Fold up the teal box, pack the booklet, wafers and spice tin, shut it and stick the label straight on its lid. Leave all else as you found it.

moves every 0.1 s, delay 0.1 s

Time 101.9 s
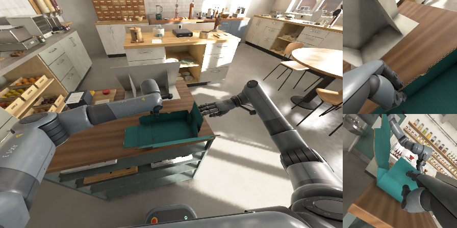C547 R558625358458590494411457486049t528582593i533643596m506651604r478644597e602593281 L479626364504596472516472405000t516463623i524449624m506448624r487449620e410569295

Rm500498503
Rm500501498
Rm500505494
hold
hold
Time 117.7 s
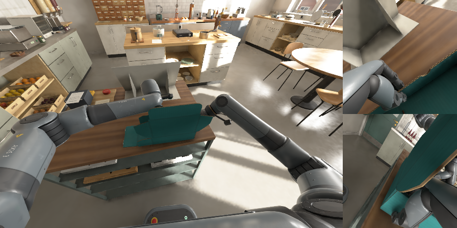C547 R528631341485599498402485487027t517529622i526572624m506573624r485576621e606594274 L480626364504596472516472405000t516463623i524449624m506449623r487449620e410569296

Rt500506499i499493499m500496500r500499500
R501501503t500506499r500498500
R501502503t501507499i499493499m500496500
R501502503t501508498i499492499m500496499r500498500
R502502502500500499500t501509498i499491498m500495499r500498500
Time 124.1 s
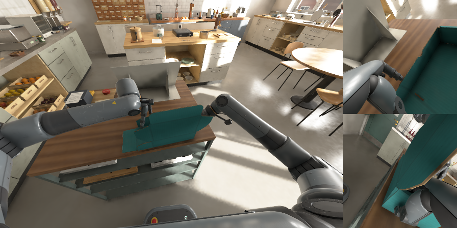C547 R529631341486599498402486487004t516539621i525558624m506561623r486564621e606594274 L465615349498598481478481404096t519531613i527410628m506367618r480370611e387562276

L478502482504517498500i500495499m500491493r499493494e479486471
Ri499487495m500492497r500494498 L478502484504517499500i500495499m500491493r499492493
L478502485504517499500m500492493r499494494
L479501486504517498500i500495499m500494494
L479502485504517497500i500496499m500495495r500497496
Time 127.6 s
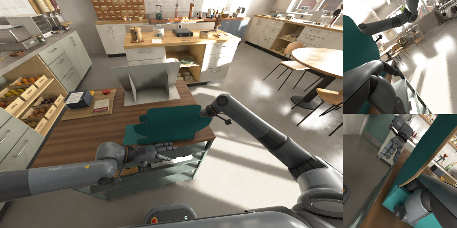C547 R529631341486599498402486487004t518540622i525560624m506560624r486561620e606594274 L484637300536593505412536468096t519531613i529397624m506347601r478356597e375565250

hold
R499502500 L508501500500498500500t500502499i500498499
R499503500500500499500t503518492i499488495m500495498r500499500 L517502501500496500500
R499505499500500498500t502513495i500490497m500496499 L525503501501494500500t500501499
R499507499500500498500t502510496i500492497m500497499r499500500 L531503503502493500500t500499500i500498499
R499509499500500498500t501507498i500494498m500498500 L534503504502492500500t500499500
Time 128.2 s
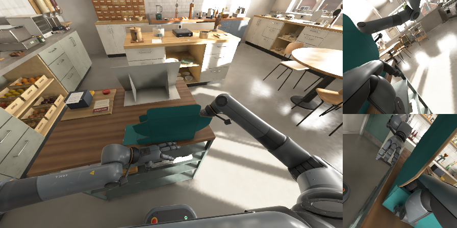C547 R529632341488599498402487487004t518539622i525560624m506560624r486561620e606594274 L492638301536593508414536463096t519532612i529399625m506347601r478356597e380585246

R499511499500500498500t501506498i500495498 L535503504501491500500t500501500i500498499
R499511499500500498500t501505499i500495499m500499500 L535503504501491500500t500502498i500498499
R499509499t501505499i500496499r500501501 L534503504502492500500t500502498
R499508499500500499500t501504499 L529502503502493500500t500500499i500498499
R499506499i500497499 L522501502501495500500t500501500i500498500
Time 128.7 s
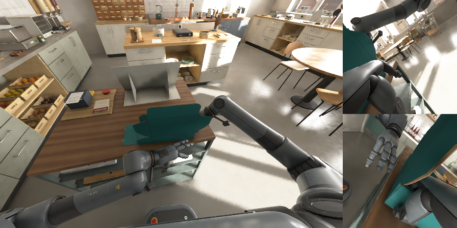C547 R529635341490600499401490487006t517538623i525559624m506560624r486562621e605594274 L510640303534593515421537451096t519533611i528402626m506347601r478356597e398610240

R499504499500499499500r500499500 L511501500t500502499
L503501500t500502499
Rt500504499 Lt500499500i500498499
Rr500499500 Lt500499501
Rt501508497i500497499 L499499501t498477511i500500499m500521516r502523518
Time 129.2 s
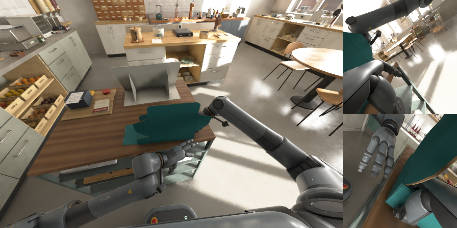C547 R529635341491600499401491486006t517537623i525559624m506560624r486562621e605594274 L514640304533593517423537448096t519533611i528400625m506347601r478356597e401613240

R500501499t502517493i500492497m500497499r500498499 L494499501501501500500t498472512i499506499m500554523r505546524
R498499499t504527487i499486494m500494497r500496499 L487498501501503500500t498473509i499511500m500553519r504544519
R491496500i499485494m500493497 L476495501500507501500t499482504i499512500
R482494500 L467493501500510501500t500489501i499513500m500513501r501513501
R472495501t503525488 L461492501501511501500i499512500m500510500r501512500
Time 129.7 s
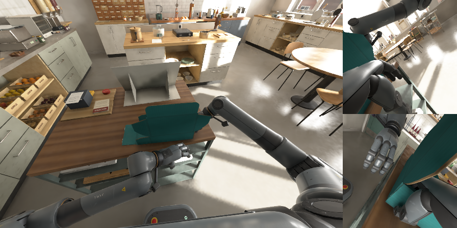C547 R526634341491600499401491486004t517539622i525559624m506560624r486560621e604595276 L507638304533593516419537455076t517500625i527412625m506404625r483404621e390602243

R465498500500499500500r500497499 L459492501501511501500t500496499i500505500m500512500r501511500
R462499500 L459492501500510501500t500492499i500504500m500512500r501512500
R463500500501499500500 L460492501500508501500t500490500m500511500r500505500
R469500500 L466493502500506501500t500490500m500505500r500505500
R475499500500499500500 L473494501500504501500t500496500i500501500m500504500r500504500
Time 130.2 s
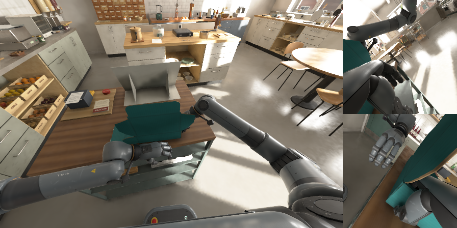C547 R508634340492600499402491485004t517540622i525559624m506560624r486560621e594598283 L486634304534593511411536471051t517489624i526422625m506420625r484419621e375567249

R478499500 L477495501499503501500t500497500i500501500
R480500500 L478496501i500502500
R482500500e494502503 L479496502500502500500t500493499i500505499m500503499e501467503
R483499500e490501507 L482497500500502500500t500499500i500501500m500501500
R483499500500499500500 L484496499499502500500i500498500
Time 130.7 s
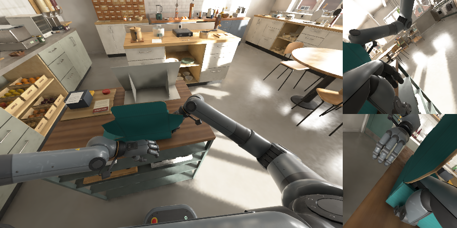C547 R497633341491600499402491484004t517539622i525559624m506560624r486560621e588598288 L474632304534593510410536475041t517482623i526426624m506424624r485423621e374549250

R482500499 L482497498499503501500m500499500
R476500500501499500500 L475496499499504501500
R467500500 L466494500499504501500
R462499501500499500500 L462493501499505500500
R461499500 L463493500499505500500
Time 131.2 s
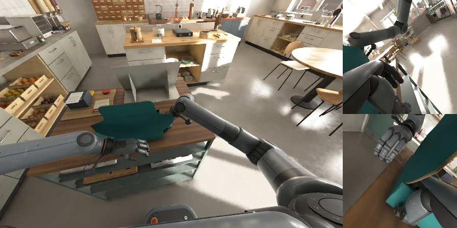C547 R483633341492600498402492482004t517540622i525559624m506560624r486560621e577599294 L460630304533594507408534480044t517484624i526423624m506423624r485423621e372545241

R461500500500499500500 L471494500500504500500
R462500500 L482496500
R462499500501499501500 L491498500
R462499500501499501500 L497500500499501500500
R462500500
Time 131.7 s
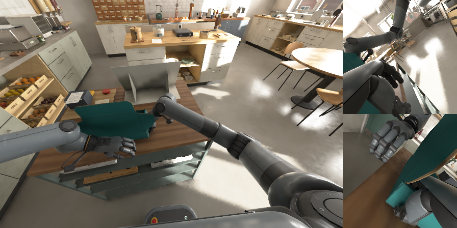C547 R463633341492600498402491480004t517540622i525559624m506560624r486560621e560597299 L449627304534594506407534484044t517484624i526423624m506423624r485423621e373542237

R461500500500499500500
R461499500
R462499500501499500500
R468501500
R475503500
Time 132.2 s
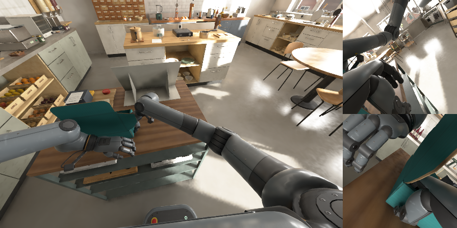C547 R442633341492600498403492479004t517539622i525559624m506560624r486560621e542592302 L449628304534594505407534485044t517484624i526423624m506423624r485423621e373543238

R486503501
R494503500
R499502500
hold
hold
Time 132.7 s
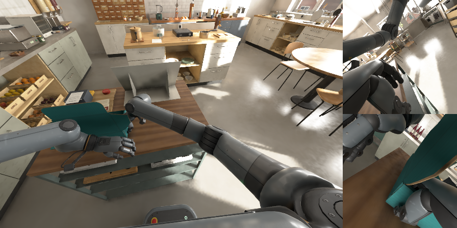C547 R436635341492600498403492479004t517539622i525559624m506560624r486560621e538592302 L449627304534594505407534485044t517484624i526423624m506423624r485423621e373543238

hold
R500500500500499500500
hold
Rt502515494i500491497m500496498r500498499
Rt500503499i500498500m500499500r500499500
Rt500499500i500501500m500501500r500501500
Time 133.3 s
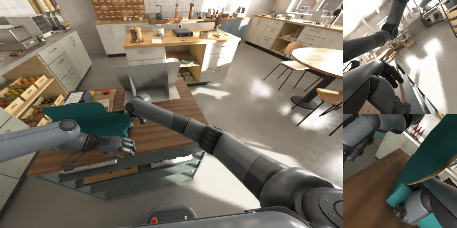C547 R437635341492600498403491478005t517539622i525560624m506560624r486560621e538591302 L449628304534594505407534485044t517484624i526423624m506423624r485423621e373543238

Rt500499500i500502500m500502500r500502500
Rt500499500i500502500m500502500r500503500
Rt500498500i500503500m500503500r500503500
Rt500490500i501508500m500507500r499507500
Rt500484501i502516500m500513500r499510500
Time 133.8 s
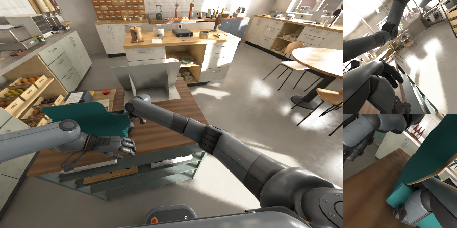C547 R437635341492600498403492478014t517534622i525564624m506565624r486564621e538591302 L449628304534594505407534485044t517484624i526423624m506423624r485423621e373543238

Rt500485501m500510500r499511500
Rt500490501i501506500
Rt500492501i500499501
hold
Rt500494500i500499500
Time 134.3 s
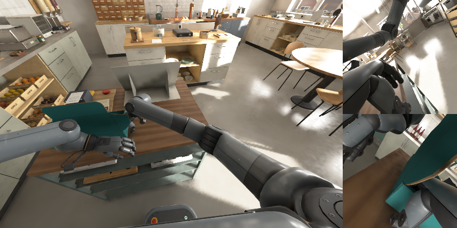C547 R436635341492600498403492478039t517520623i526575625m506574624r485575621e538591302 L449628304534594505407534485044t517484624i526423624m506423624r485423621e373543238

hold
hold
Rt499497501
hold
R501499501500501501500t499498501
R501494502
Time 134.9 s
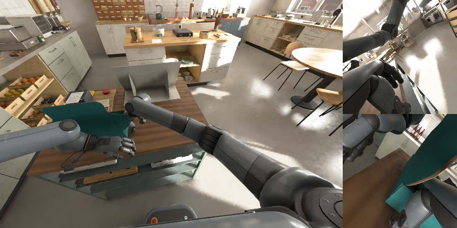C547 R437635341492600498403491478042t517516624i526575625m506574624r485575621e538591302 L449628304534594505407534485044t517484624i526423624m506423624r485423621e373543238

R500485503500502502500
R499474504499503503500t500502499
R500466505499503504500t500503499
R503459505499502504500e512483512
R510460506499501504500e518481514
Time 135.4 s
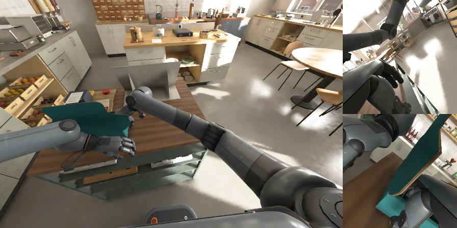C547 R437618343485599498403485483040t516518623i526575625m506574624r485575621e542588305 L449628304534594505407534485044t517484624i526423624m506423624r485423621e373543238

R521469506500501503500e522495506
R534480507500502502500e527507499
R544489509499503501500e534509497
R549494510499504500500
R550497510499504500500
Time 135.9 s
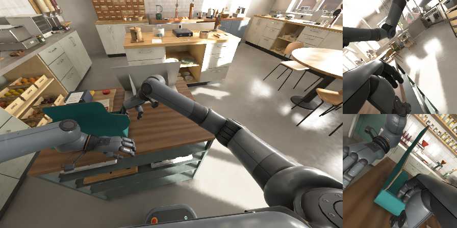C547 R455610347482598498402482487040t516518623i526575625m506574624r485575621e558589305 L449628304534594505407534485044t517484624i526423624m506423624r485423621e373543238

R549497507500503499500
R549497503500503499500
R549497497499504498500
R549497490499505498500
R548498485499504498500
